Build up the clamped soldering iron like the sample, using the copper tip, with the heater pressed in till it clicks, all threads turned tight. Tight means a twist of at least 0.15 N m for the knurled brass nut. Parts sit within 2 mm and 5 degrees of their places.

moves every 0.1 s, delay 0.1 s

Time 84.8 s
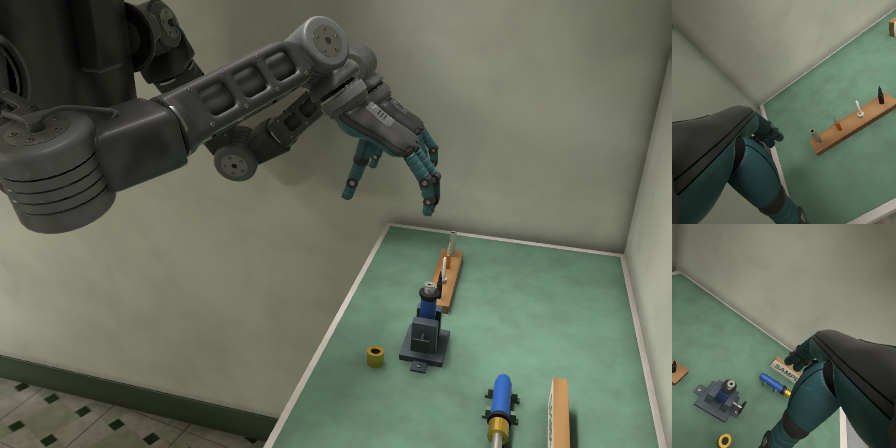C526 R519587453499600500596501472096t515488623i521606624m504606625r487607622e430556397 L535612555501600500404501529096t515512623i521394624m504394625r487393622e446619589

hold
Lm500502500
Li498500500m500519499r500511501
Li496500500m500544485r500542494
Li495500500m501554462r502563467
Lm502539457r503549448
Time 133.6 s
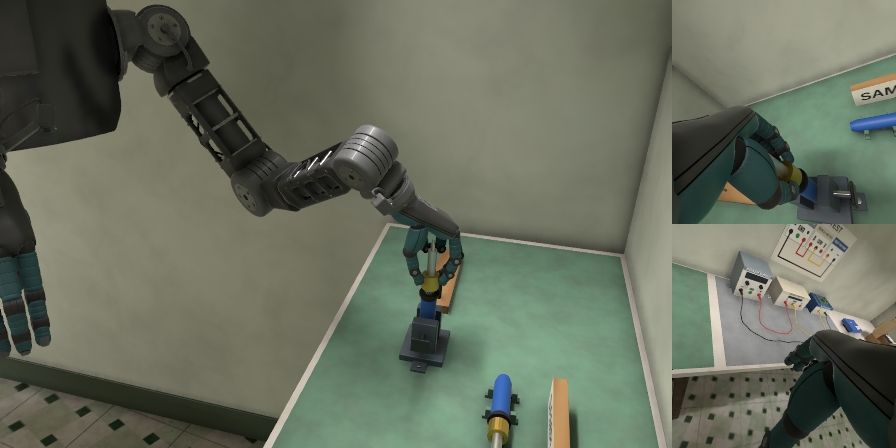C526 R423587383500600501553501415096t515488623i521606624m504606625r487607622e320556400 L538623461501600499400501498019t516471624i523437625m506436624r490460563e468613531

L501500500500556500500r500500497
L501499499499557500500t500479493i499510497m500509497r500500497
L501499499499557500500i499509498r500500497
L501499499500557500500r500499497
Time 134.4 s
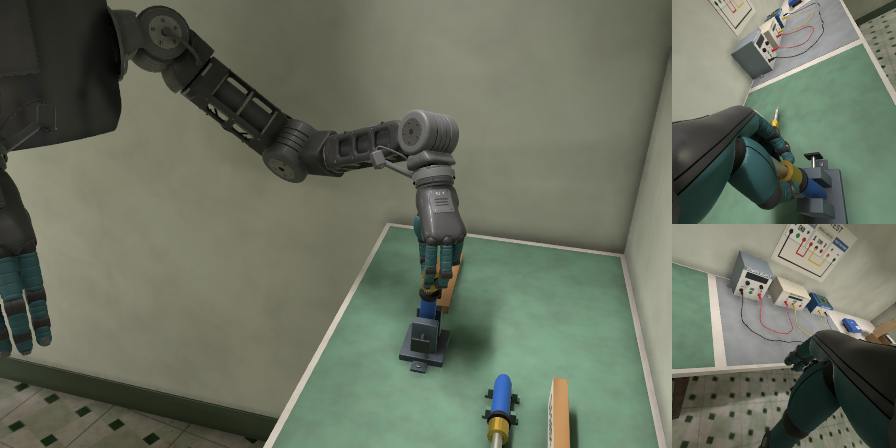C526 R423588383500600501553501415096t515488623i521606624m504606625r487607622e320556400 L538623461501600500495500600019t516471624i524437625m506436624r490458557e480603548

L500500498499556501500t499489497i499503499r500499499
L500500498499557501500i499504499
L499500498499553500500t499491498i499503499m500502499
L499499499500534500500t499497500i500501500m500501500
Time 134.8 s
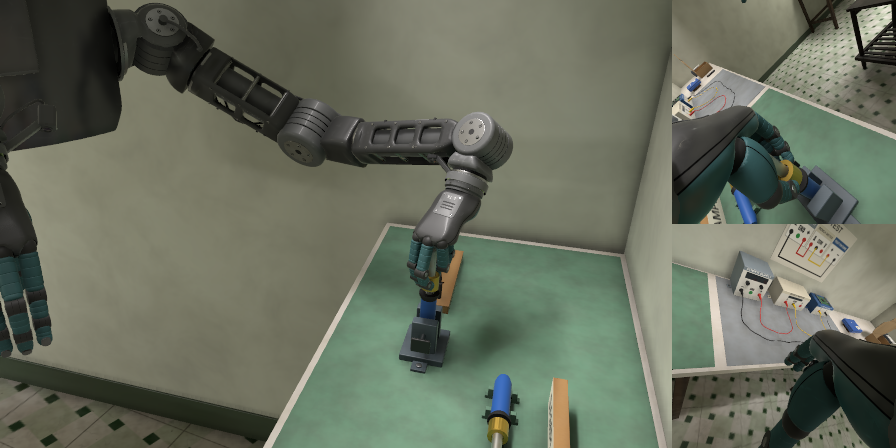C526 R423587383500600501553501415096t515488623i521606624m504606625r487607622e320556400 L538623461501600499576500566020t517471624i523436625m506436624r490457555e490585529

L499499499500514501500t499501500i500499500m500499500
Lt499503500i500497500m500497500
Lt499503500i500496500m500496500
Li500497500
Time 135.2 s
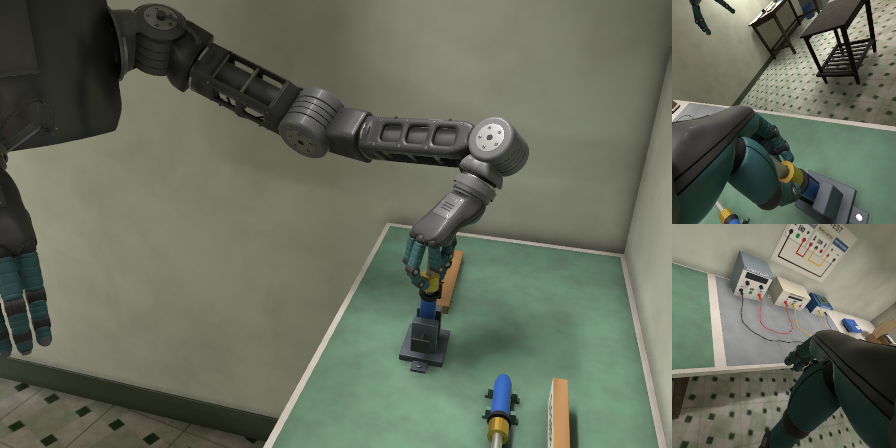C526 R423587383500600501553501415096t515488623i521606624m504606625r487607622e320556400 L538623461500600499583500556025t516474624i524434625m506434624r490457555e491582525

Li500499500
L500500500500496500500
L500500500500477500500
L500500500500456500500r500501501
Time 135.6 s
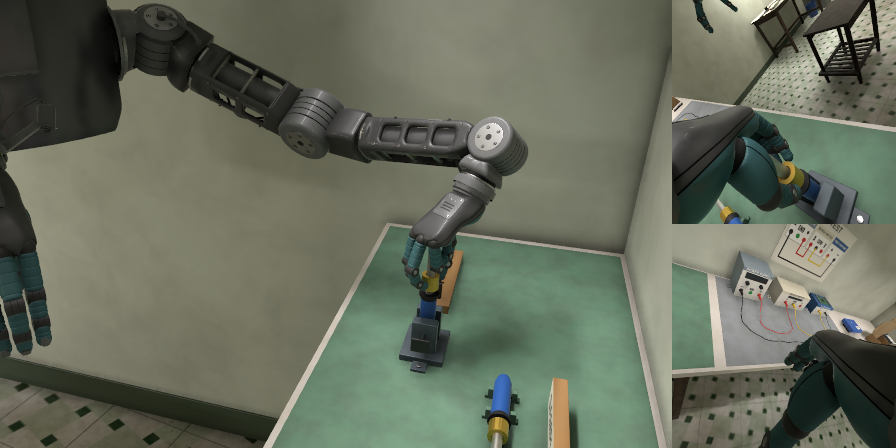C526 R423587383500600501553501415096t515488623i521606624m504606625r487607622e320556400 L538623460500600499579500561028t516475624i524432625m506432625r490457555e491582525

L500500501500446500500e483540546
L500500501500444500500i500499500r500501503
L500500499499444500500m500499500r500501505
L500500500499445500500t500501500r500501505e479526526
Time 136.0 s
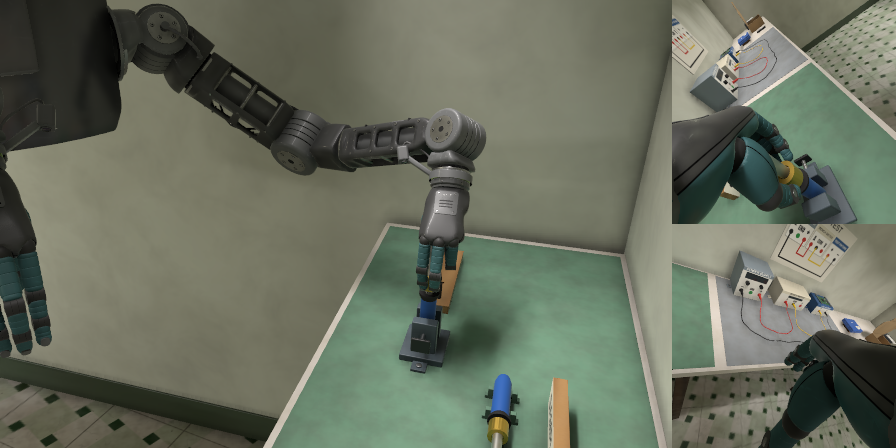C526 R423587383500600501553501415096t515488623i521606624m504606625r487607622e320556400 L538623461501600500513500599029t516475624i524432625m506432625r490459558e485597543

L500500500499445500500i500499501m500499501r500501506
L500500499500444500500
L500500499500444500500i500499500r500500503e482518489
L500500500500445500500r500500502
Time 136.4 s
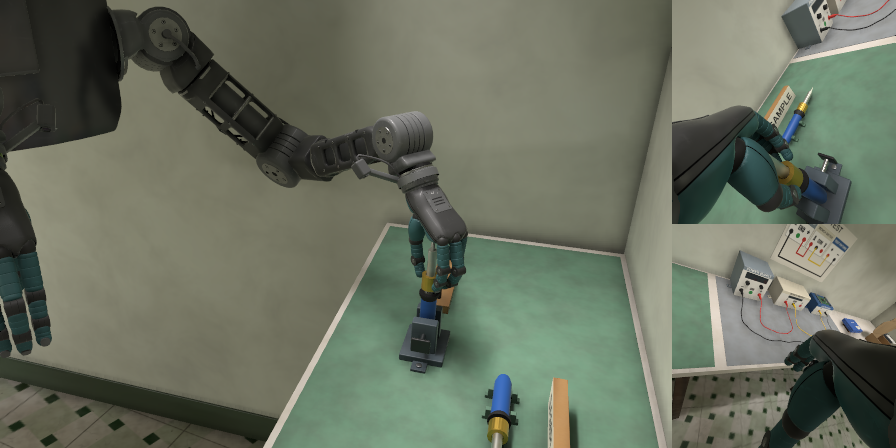C526 R423587383500600501553501415096t515488623i521606624m504606625r487607622e320556400 L539623461501600500436501577031t516476624i524430626m506430625r490460565e477607550

L500501500500445500500t499500500
L500500500501444500500t499495500i500505500m500505500
L500500499501444500500i500504500
L499500499501448500500i500505500
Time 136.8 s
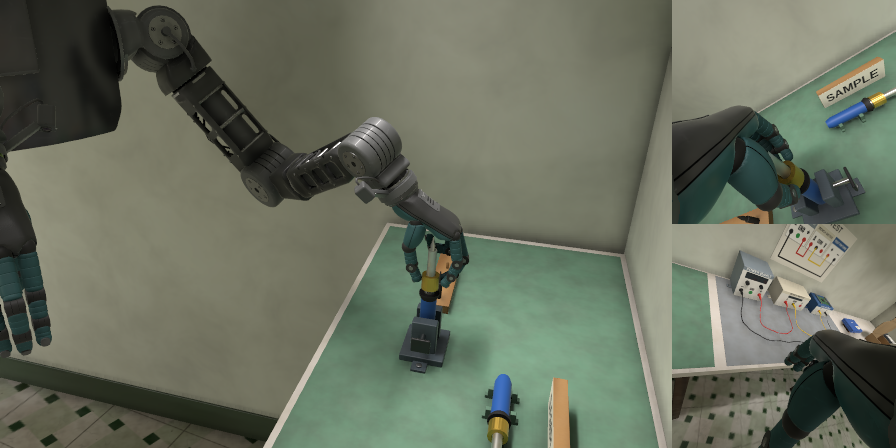C526 R423587383500600501553501415096t515488623i521606624m504606625r487607622e320556400 L539623462500600498400500506026t514474625i524433625m506433626r490460566e470612538

L499500499501467500500t501494499i500501500m500502499r500500499
L500500499502491500500t502487496i499504498m500504497r500500497
L501501500502521500500t502487496m500505497
L501500500501544500500r500500497
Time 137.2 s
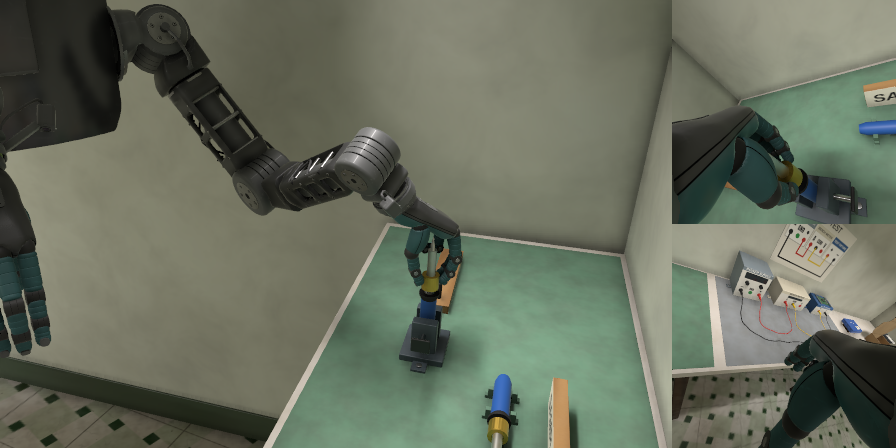C526 R423587383500600501553501415096t515488623i521606624m504606625r487607622e320556400 L538623461501600499404500472021t514471624i523436624m506436624r490460564e468610525

L501499501500554500500t502482495i499505499m500507498r500500497e509502547
L501499500500556500500t501479493i499508498m500508497r500500497
L501499499500557500500t500478493m500509497r500500497
L501499499500557500500i499510498m500510497r500499497
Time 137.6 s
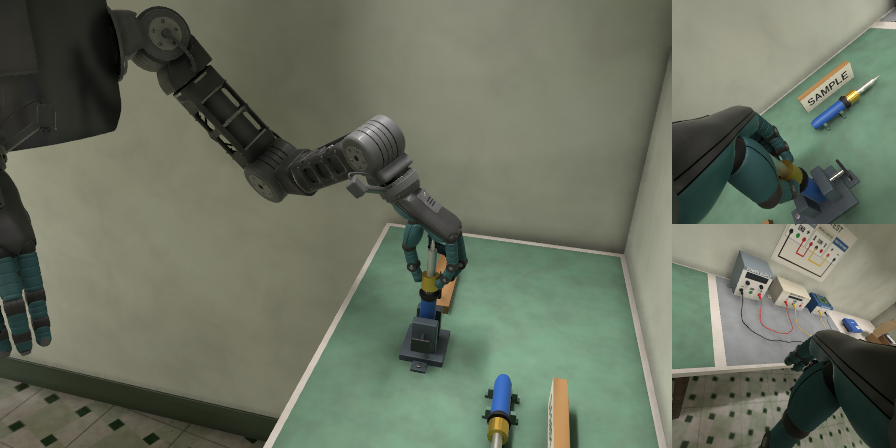C526 R423588383500600501553501415096t515488623i521606624m504606625r487607622e320556400 L538623461501600500412501547019t516470624i523436624m506437624r490460560e472611542

L501499499499556501500t499479493i499509498m500509497r500499497
L501499499499556501500t499482494i499507498m500508497
L500499499499557501500t498485496i500505499m500505498r500499498
L500499499499557500500t498489497i500503499m500504499
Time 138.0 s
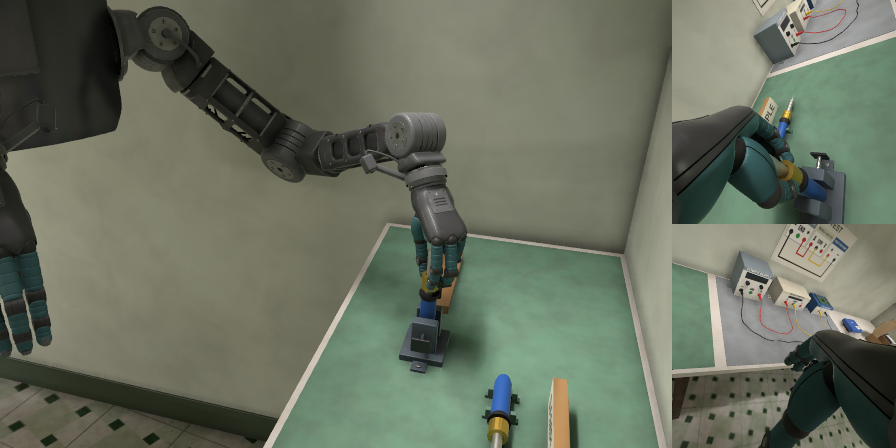C526 R423587383500600501553501415096t515488623i521606624m504606625r487607622e320556400 L538623461501600500475500597019t516470624i523437625m506437625r490459557e479604551

L500500498499557500500t498491497i500502499m500503499r500499499e520474468
L500500499499557501500t498492498i500501499m500502499r500499500
L499500499500557501500t498493498i500501500
L499500499500553500500t498494499
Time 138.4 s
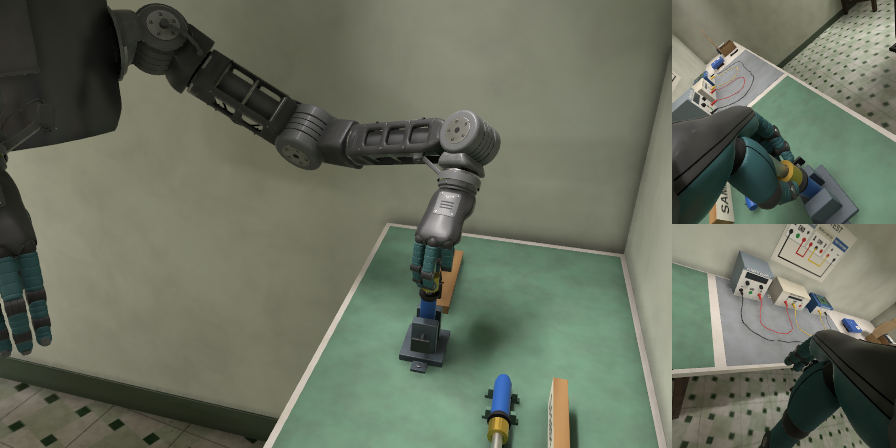C526 R423587383500600501553501415096t515488623i521606624m504606625r487607622e320556400 L538623461501600499554500584020t515471624i524436624m506436625r490457556e487593539

L499499499500534500500t500498500i500501500m500501500
L499499499500510501500t500501500i500499500m500499500
L499500499500480501500t500503500i500497500m500497500
L499500500500457500500t500503500i500497500m500496500
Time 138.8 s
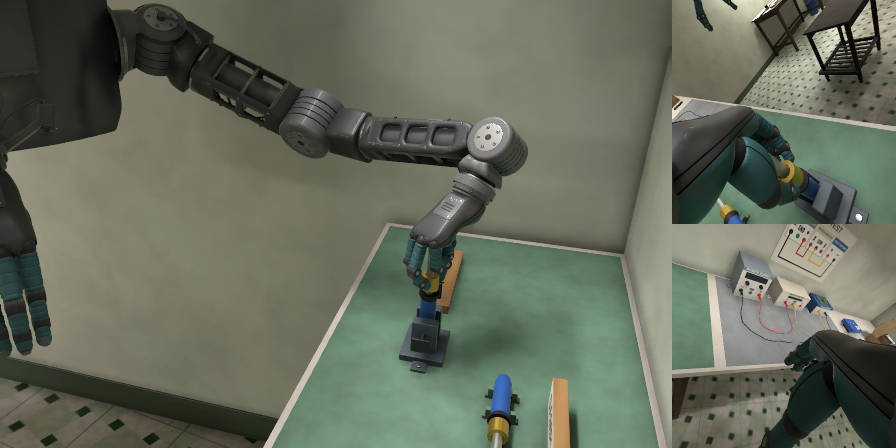C526 R423587383500600501553501415096t515488623i521606624m504606625r487607622e320556400 L538623461501600499579500561023t515473625i524435625m506436625r490457556e491582526

L499500501500447500500
L500499501499444500500
L501499499499444500500i500499500m500498500r500502503e480529536
L500499500499445500500r500501505
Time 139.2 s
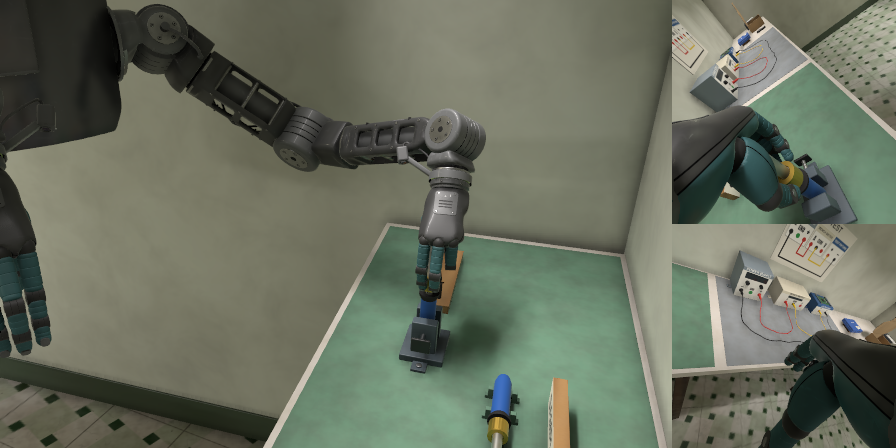C526 R423587383500600501553501415096t515488623i521606624m504606625r487607622e320556400 L538623461501600500513500599028t515475625i524432625m506432625r490457556e486596544

L499500499499445500500t500501500i500498501r500501505
L500500500499444500500r500501506e482519503
L500500499500444500500i500499500r500501505
L500501499500444500500m500500501
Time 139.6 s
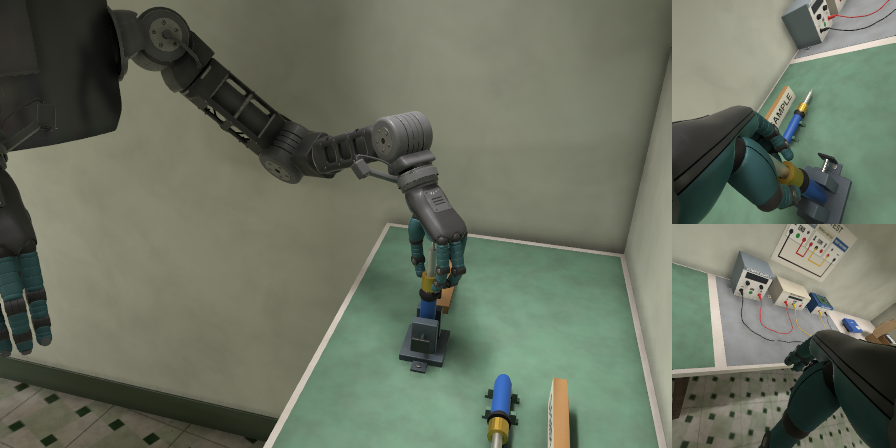C526 R423587383500600501553501415096t515488623i521606624m504606625r487607622e320556400 L538623461501600499436501577031t515476624i524430626m506431625r490459564e478605552

L500500499500444500500
L500500500500444500500t500494500i500505500m500504500r500500501
L500500500501444500500m500505500
L500501499501448501500t500499500i499500500m500501500
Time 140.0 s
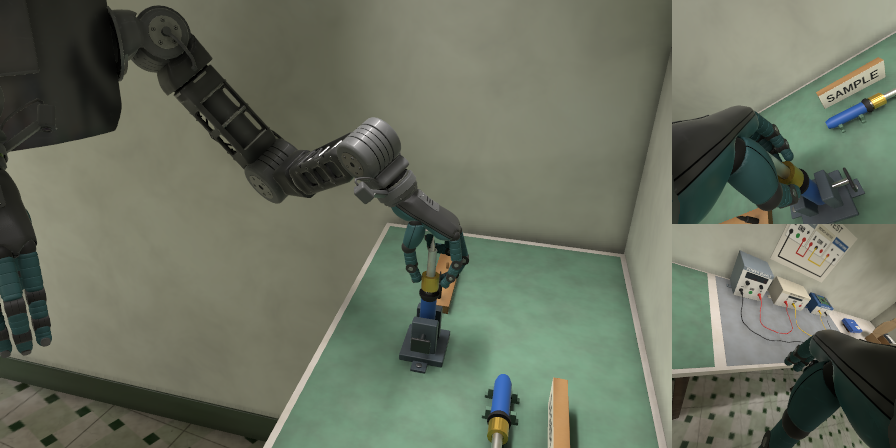C526 R423587383500600501553501415096t515488623i521606624m504606625r487607622e320556400 L539623461501600498400501506026t515474625i524433625m506433625r490460566e472611539

L500500499501467500500t501494498i499501499m500502499r500500499
L500500499502492500500t502487496i499504498m500505497r500500497
L500501501502521500500t502480494i499509498m500508497
L500500501501543501500t502477492i499509497m500509496r500500497
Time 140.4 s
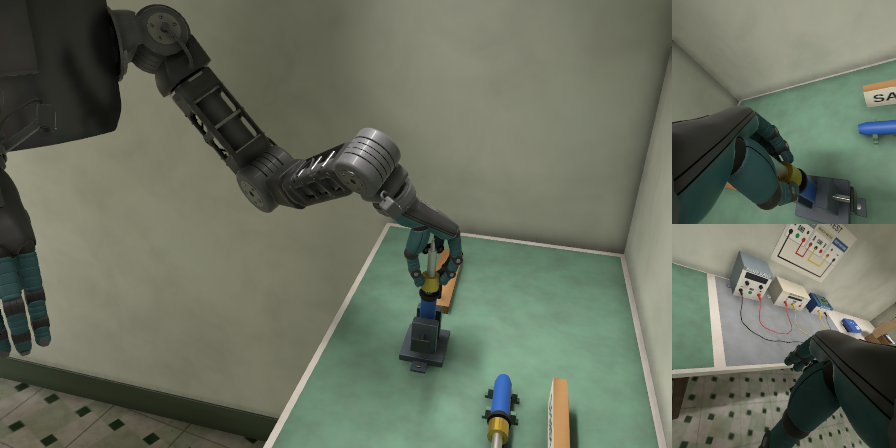C526 R423587383500600501553501415096t515488623i521606624m504606625r487607622e320556400 L538623461501600499404500472021t515471624i523436624m506435624r490460564e470610527

L501500501500554500500r500500497
L501500500500557500500t501477492i499509497m500510496r500500497e511495546
L501499499500557500500i499509498r500500497
L501499499500557501500t500478492r500499497
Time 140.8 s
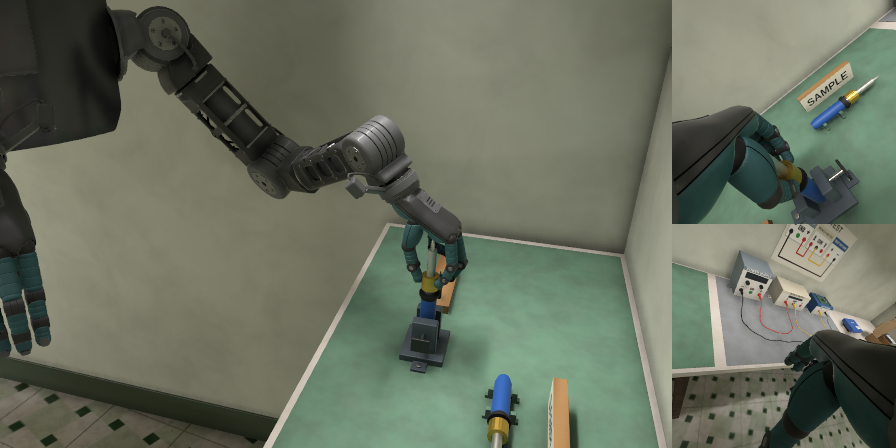C526 R423588383500600501553501415096t515488623i521606624m504606625r487607622e320556400 L538623461501600500412501547019t516470624i524437624m506436624r490459560e473610544

L501499499499557501500t500479493i499508498m499509497
L500500499499556500500t499482494i499506498m499507498r500499498
L500499499499556500500t499484495i499505498m500506498r500499498
L501500498499557501500t498486496i499504499m500505499e519478478
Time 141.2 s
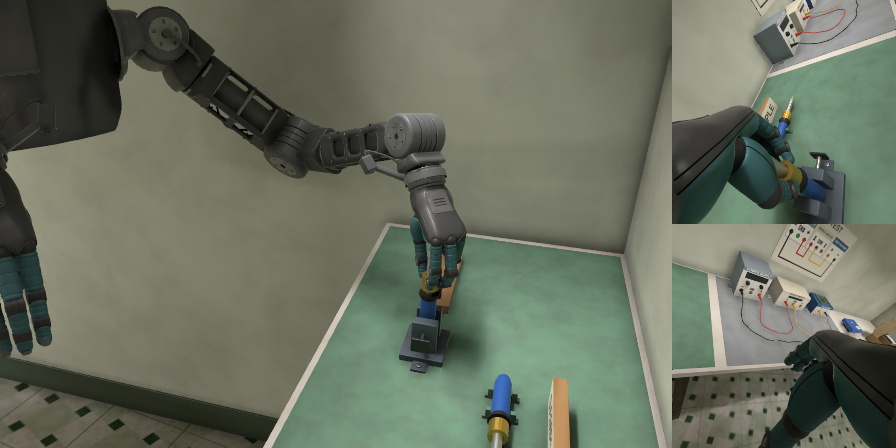C526 R423588383500600501553501415096t515488623i521606624m504606625r487607622e320556400 L538623461501600500475500597019t516470624i524437624m506436624r490458557e480603552

L501500498499557501500t498488497m500504499r500499499
L500500498499557501500i499503500
L500500499499557500500t498488497
L499500498499553500500t498492498i500502499m500502499
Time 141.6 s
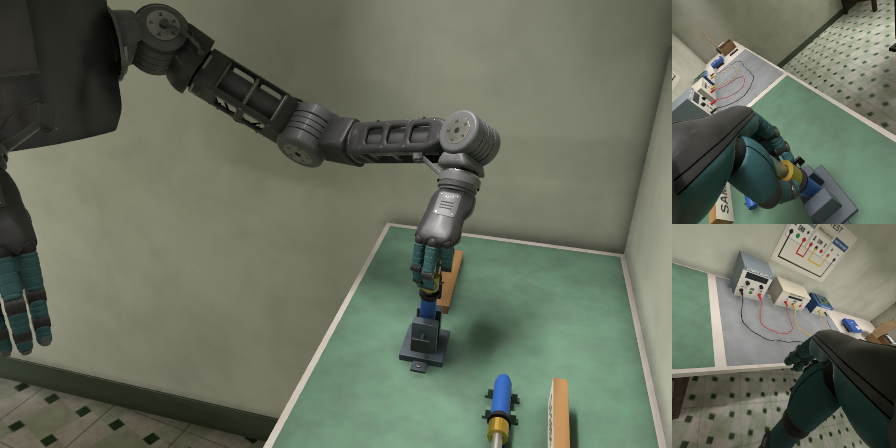C526 R423587383500600501553501415096t515488623i521606624m504606625r487607622e320556400 L538623461501600500554500584019t516471624i523436625m506436624r490457556e488592540

L499499498500534501500t499497499i500501499m500501499
L499499498500514501500t500501500i500499500m500499500
Lt500503500i500497500m500497500
Lt500503500i500496500m500496500
